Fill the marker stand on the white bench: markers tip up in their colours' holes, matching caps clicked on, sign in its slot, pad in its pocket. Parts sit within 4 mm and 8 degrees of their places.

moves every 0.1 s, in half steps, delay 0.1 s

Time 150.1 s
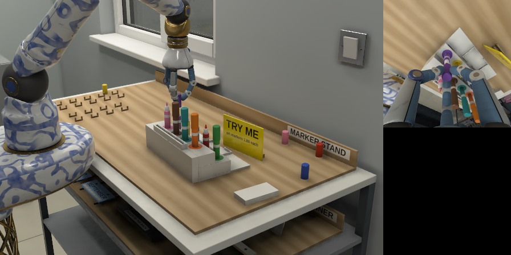C521 R489611597498600499569500428014t500486646i512508646m485508646e447519535

R500524500
R503524499
R500522500
R498518499
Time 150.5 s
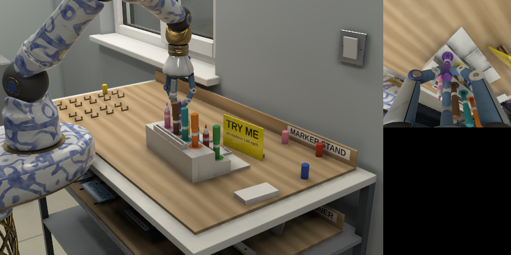C521 R488617597497600498569501428014t500486646i511508646m485507646e449521535

R500512500
R500508500t500515492i484490490m520488487
R500498500t500517491i482488489m522487486
R501488498t500519490i480487487m524485484
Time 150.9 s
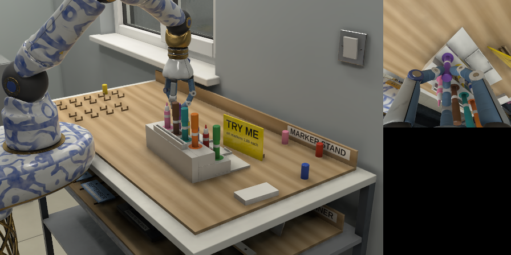C521 R488618597497600498569501428014t500486646i511508646m485507646e450522535

R501482498
R498482499
R499488502
hold
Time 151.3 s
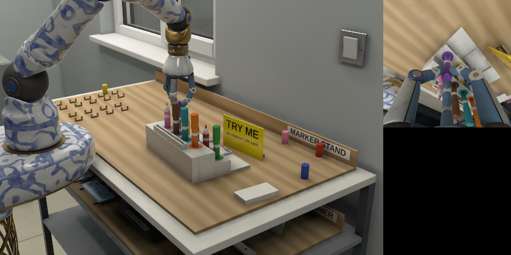C521 R488616597497600498569501428013t500486646i512507646m485508646e449521535

hold
hold
R501512498t500510495i489493494m513492493
R501522498t500501500i499500500m501500500
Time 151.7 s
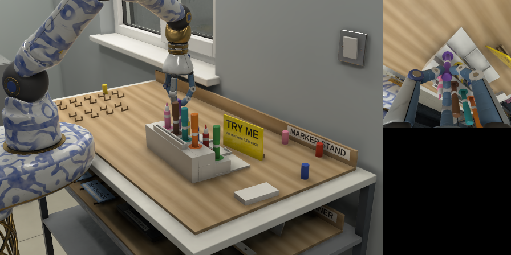C521 R488615597497600498569501428013t500486646i512507646m485508646e449521535

R498518499t500499500i501500500m499500500
Rt500499500i501501500m499500500
R500498500t500498499i501501499m499500499
R500494500t500498499i502501499m498501499
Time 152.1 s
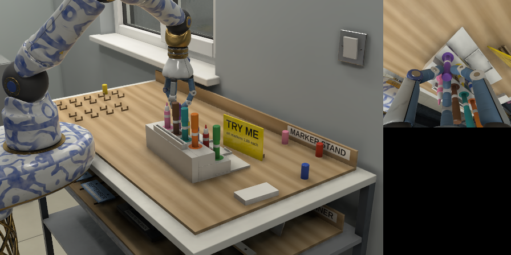C521 R488618597497600498569501428018t500484647i514508646m484509647e450522535

R500480500t500490500i509505500m492505500
R496466505500502500500m492505500
R483466530502508501500m495503501
R469474555504514501500i504502500
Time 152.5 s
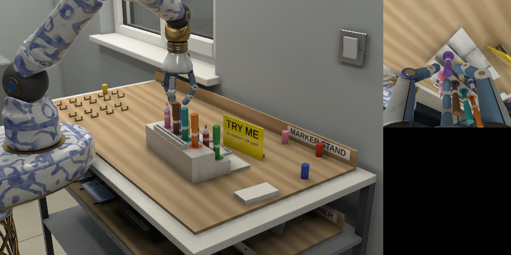C521 R487612600497600499568501426036t500474647i521513646m476513646e447520536

R455486577506518502500
R449496586506520502500i501500500
R446502589508520503500
R445506591508520503500
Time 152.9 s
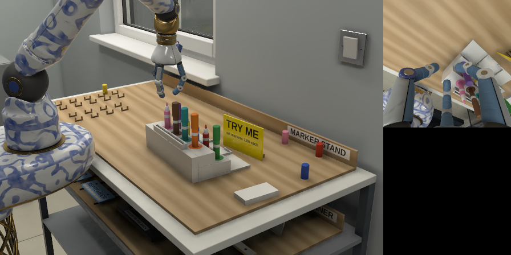C521 R478611615496600503558505419038t500473647i523514646m476513647e447518543

R445508591508522503500
R447510591508522503500
R448510590508522501500
R445510591510522502500
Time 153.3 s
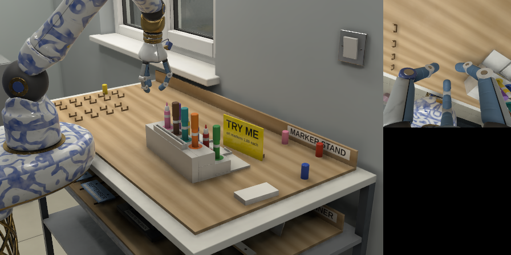C521 R466613634495600508544510411038t500473647i523513646m476513647e448519555

R445512591510522502500
R446514589508520503500
R448514590508520503500
R448514590508522501500e483510568
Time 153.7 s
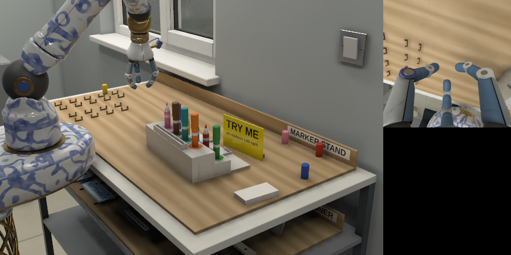C521 R454616654495599514529515406038t500473647i523513646m476513647e448521568

R445512591508522501500e479512569
R445512591508520501500e479516569
R447514591510520502500e477520568
R445514591510522502500
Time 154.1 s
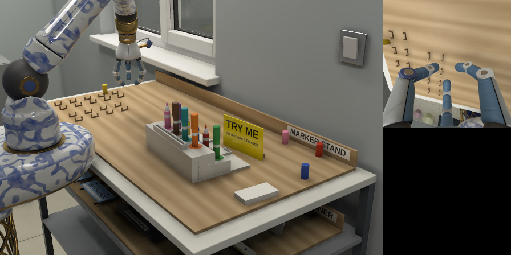C521 R442619673496598520514520403038t500473647i523513646m476513647e444525583

R445514591508522501500
R448514590508522503500
R448516590509522503500
R448518590510522502500
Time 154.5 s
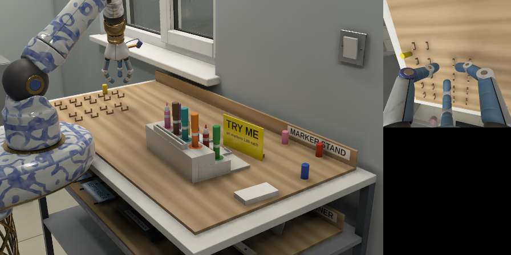C521 R430622693498597525497525403038t500473647i523513646m476513647e438531599

R446520589508520501500
R448520590508520501500
R450524590508522501500
R451530586508522501500
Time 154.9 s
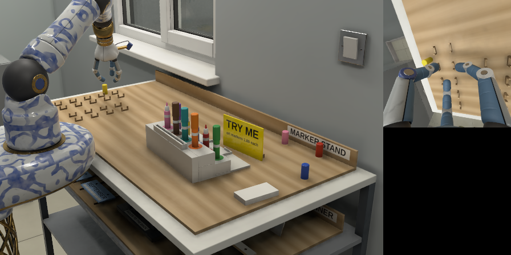C521 R418626712501595530482530406038t500473647i523513646m476513647e428541613

R461532565508516501500
R477528540506510500500
R493518519
R497512508
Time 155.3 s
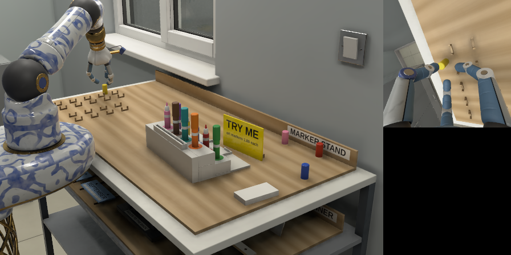C521 R411633724503594533472533410038t500473647i523513646m476513647e419552624

R501506503
hold
hold
R501500498
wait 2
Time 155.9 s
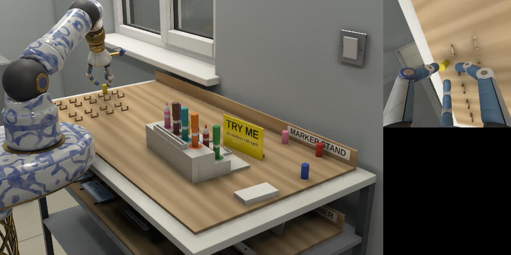C521 R411634724503594534472533410038t500473647i523513646m476513647e418554624

hold
R498498506503510503500
R496498511504518506500
R495500513505520508500
R496500511504518506500
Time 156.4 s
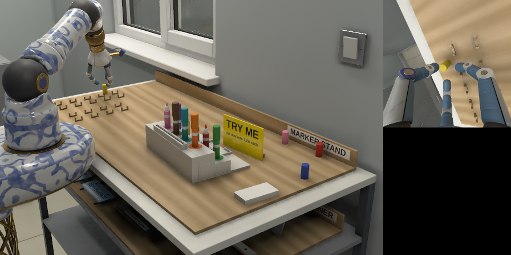C521 R410634725503594535466534412038t500473647i523513646m476513647e417554625

R497500508503512503500
R499500504501506503500
R501500503501504503500
hold
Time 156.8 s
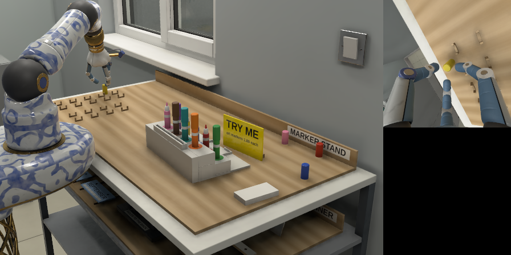C521 R409634727503593537457535417038t500473647i523513646m476513647e416555625

hold
hold
hold
R499512502t500505500i496498500m505497500
R500524506
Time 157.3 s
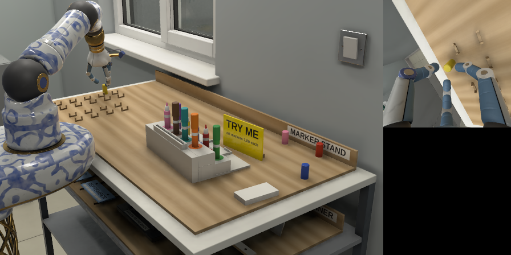C521 R410634728503593537456535417038t500473647i523513646m476513647e416555625

R499532508t500505500m505497500
R499532508t500505500i496498500m505497499
R500524504t500505500i496498500m505497499
R499514502t500505500i496498500m505498500
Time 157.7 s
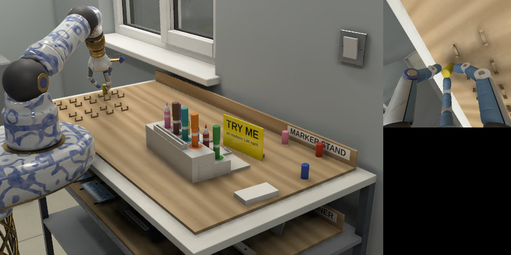C521 R410640729503593537456534417026t500479647i519511646m482510647e416560627

Rt500505500i496498500m504498500
R500500500t500505500i496498500m504498500
Rt500504498i496497498m505497497
Rt500510494i487492492m514492492
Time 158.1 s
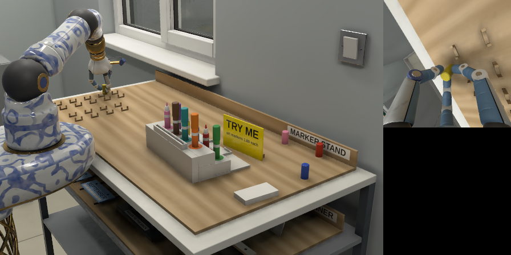C521 R410642729503593537456535417018t500484647i516510647m486508647e415561628

Rt500517490i479487486m522488485
R500500500t500518490i477487485m523487484
Rt500516491
R500498500
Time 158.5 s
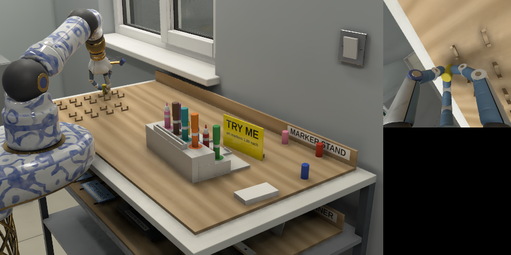C521 R410642729503593537456535417014t500487645i515508645m487507646e415561628

R501488498i478488486m523488485
R500472494
R505456481498498499500
R513444464e517438472
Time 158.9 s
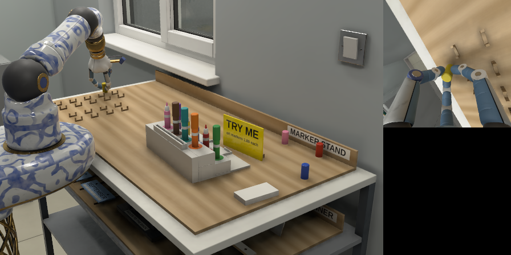C521 R410639729503593537456535417014t500487645i514508645m487507646e416559627

R527440444497496501500e530422458
R537440428496494500500
R545446418494494500500
R546454415494496500500
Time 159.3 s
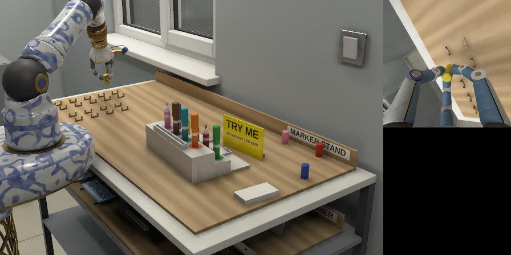C521 R415627718503593536458534416014t500487645i514508645m487507646e422544618

R547456413493496502500
R547454413493494502500t500515492i478489486m524489485
R546452415494494500500
R544452416494496500500e529456426
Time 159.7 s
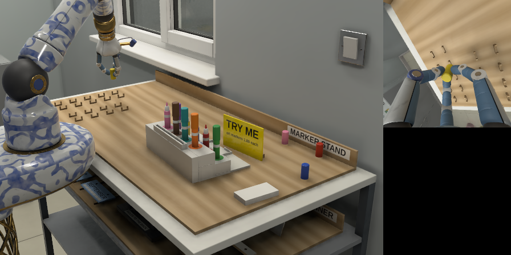C521 R425617700501594533461531413014t500487645i514508645m487507646e430529603

R544450416493496502500e528460423
R545450418493494502500e528468425
R536456430e525478432
R528468446496498500500
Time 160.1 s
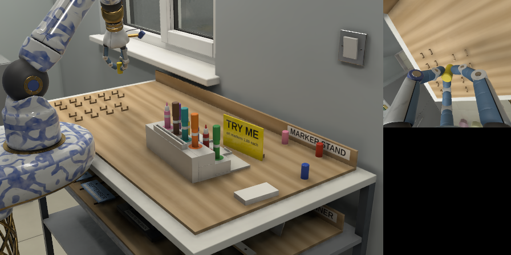C521 R435607683500595530464528411014t500487645i514509645m487507646e435520587

R515482471
R505494491
hold
Ri477489485m525490484
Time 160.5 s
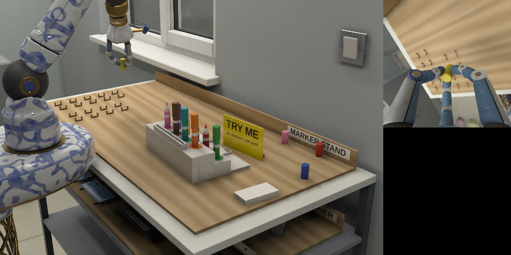C521 R438602676500596528465527410014t500487645i514509645m487507646e437518580

B500499500
B500494500
B500485500
R501498496 B500474500
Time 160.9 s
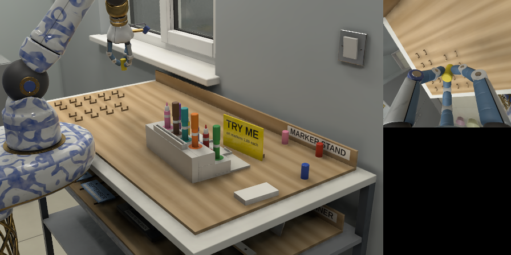C521 R439602675500596528465526410014t500487645i514509645m487508646e438518579

B500465500
B500456500
B500449500
B500445501
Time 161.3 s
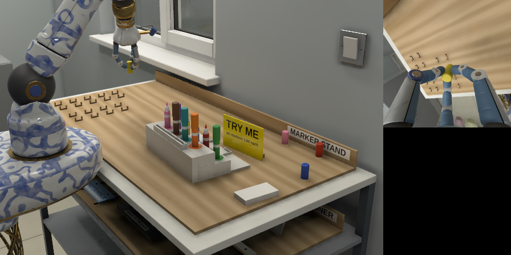C521 R447602664500596528465526410014t500487645i514509645m487508646e446518567

B499442501
B499442500
Rt500514493i476489485 B500443500
B500447500
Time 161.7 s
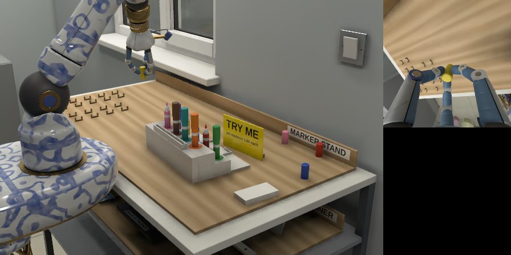C521 R460602643500596528465526410014t500487645i514509645m487508646e459518547

B500453500
B500461500
B500470500
B500480500
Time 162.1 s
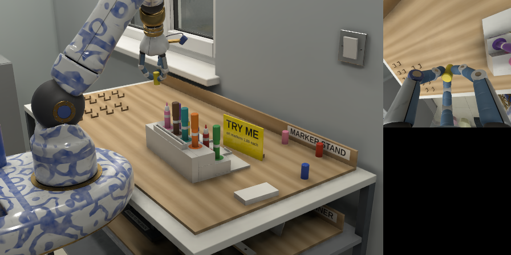C521 R472602626500596528465526410014t500487645i514509645m487508646e471518530

B500490500
hold
hold
hold
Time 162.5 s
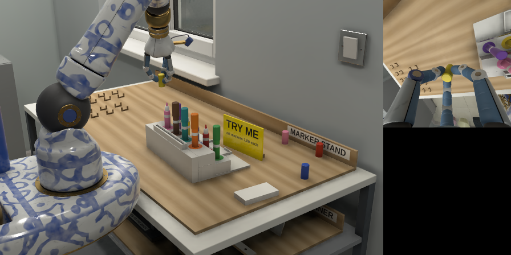C521 R475602622500596528465526410014t500487645i514509645m487508646e474518526

hold
hold
hold
R513500477
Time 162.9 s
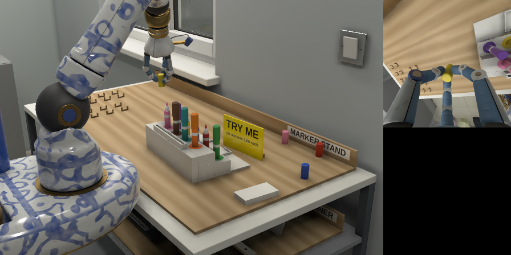C521 R475602622500596528465526410014t500487645i514509645m487508646e474518526

R524500451498498499500e520496458
R537500428496496500500
R546500415496494500500
R548500409496494500500t500513493i476490485m525490484e520494422
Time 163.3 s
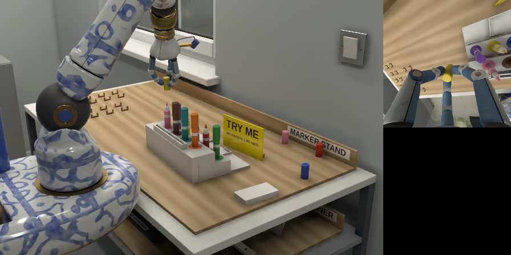C521 R481602611499596527467525409014t500487645i514509645m487508646e476517518

R547502407496496500500e522500423
R548510409493496502500
R546518415494494500500
R532526442496496500500
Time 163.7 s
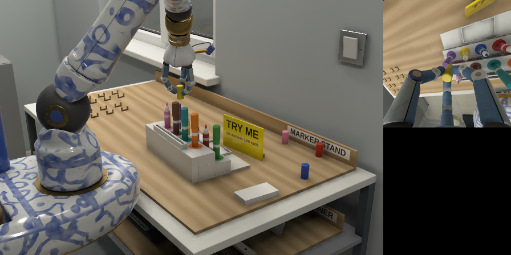C521 R492604589499597523471522407014t500487645i514509645m487508646e480515499

R516532468497498501500
R507528488
R501516496
R500506500
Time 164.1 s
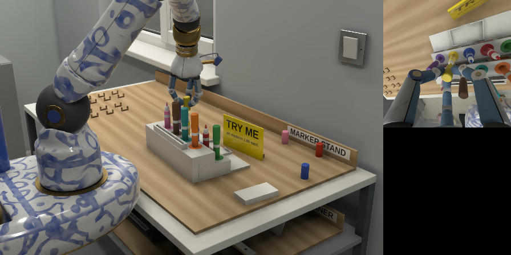C521 R495609585498597523472521406014t500487645i514509645m487508646e482517496

R500502500
hold
hold
hold
R497508503501500498500
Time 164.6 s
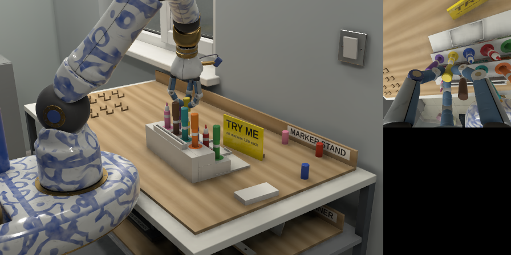C521 R495610585498597522472521406014t500487645i514509645m487508646e482517497

R493518506502500494500t500512494i475489484m526491483
R495524507
R499526504
R500528500
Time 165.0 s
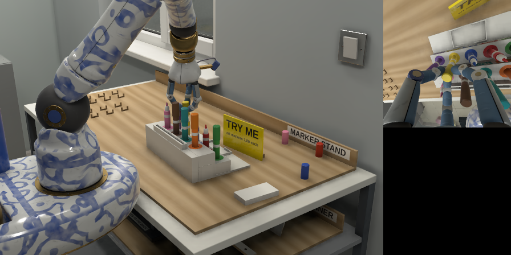C521 R494615586500597523472522407014t500487645i514509645m487508646e482517499

R500524500
R501522498
R500518500
R500512500
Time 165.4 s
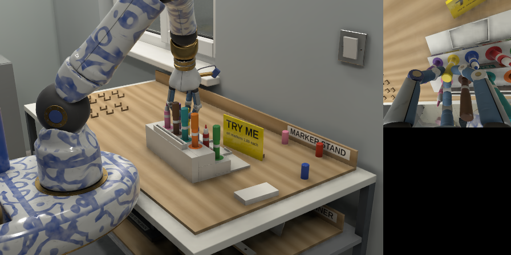C521 R494619586500597523472523407013t500487645i514509645m487508645e484518500

Ri476490485
R501500498
R501488498
R500484500
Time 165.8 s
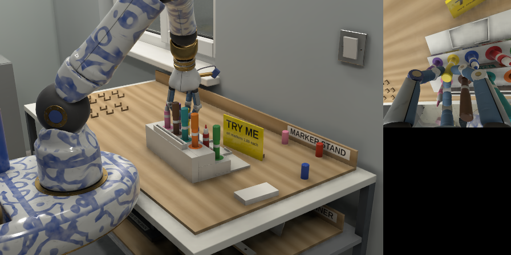C521 R494619586500597523472522407013t500487645i514509645m487507645e484518500

R499482502
R500488500
hold
hold
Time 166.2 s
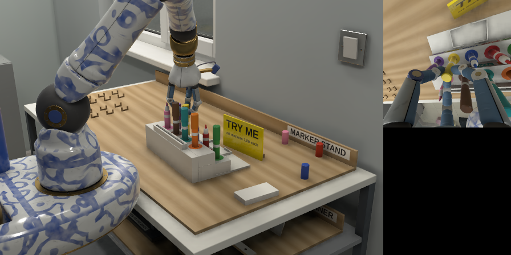C521 R494616586500597523472522407014t500487645i514509645m487507645e483517499

hold
R500512500t500506497i487495493m514496493
R500522500t500501500i499500500m501500500
R500516500t500499500i501500500m499500500
Rt500498500i501500500m499500500
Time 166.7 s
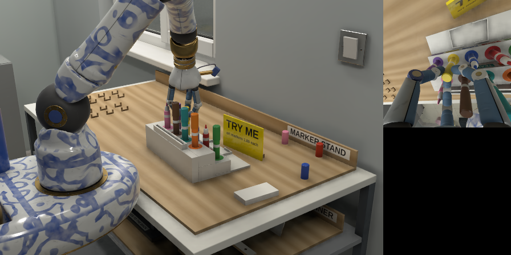C521 R494618586500597523472522407015t500486646i515509646m487508646e483518500

Rt500498500i501501500m499501500
R500496500t500498500i502501500m498501500
R500480500t500490500i508505500m492505500
R504462501501500498500
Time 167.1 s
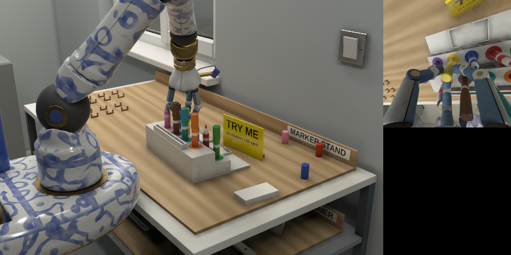C521 R494618586500597523472522407020t500484646i517510646m485509646e483518500

R525448503503502497500i505503501m494504501
R550446503504504495500t500497501
R580466504504506495500
R599488509507508494500
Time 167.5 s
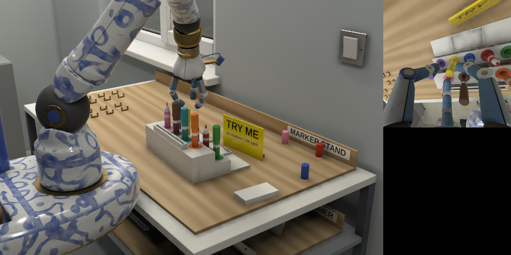C521 R499609586503597525471525407037t500474646i524514647m477513646e481516497

R609504510507508494500t500499500
R610514508507508492500
R609522506507508492500
R609526506508508490500
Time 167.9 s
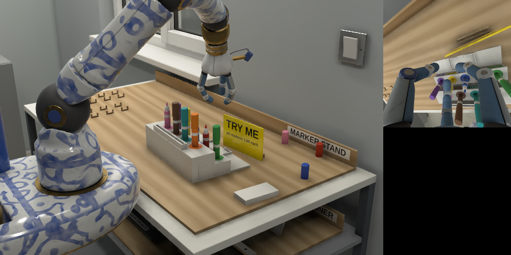C521 R522608588508595529467530410038t500473647i524514647m477513647e489523497

R606530507508508490500
R605534509507508492500
R605540509507508492500
R604546508508508490500
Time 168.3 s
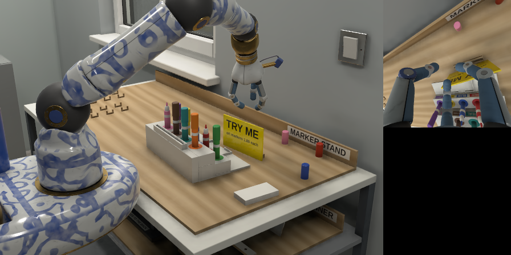C521 R544615590514593533464536414038t500473647i524514647m477513647e498534500

R595556507508508490500
R583564507508508490500
R556562505505506491500
R529550502
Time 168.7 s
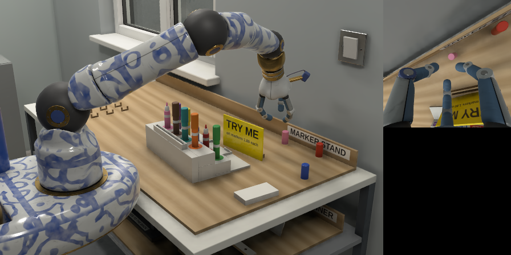C521 R565626592521591536461542418038t500473647i524514647m477513647e506548504

R510532502501502496500
R504518500
R500508500
hold
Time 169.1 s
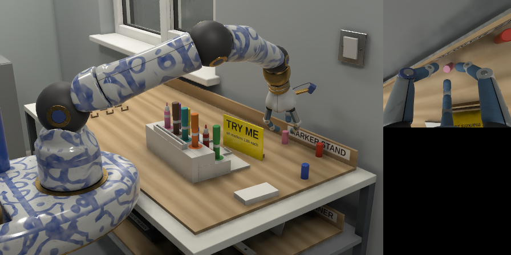C521 R569634592524590537461543419038t500473647i524514647m477513647e508552506

hold
hold
hold
R499512504t500505500i495497500m504497500
R499526508502500501500
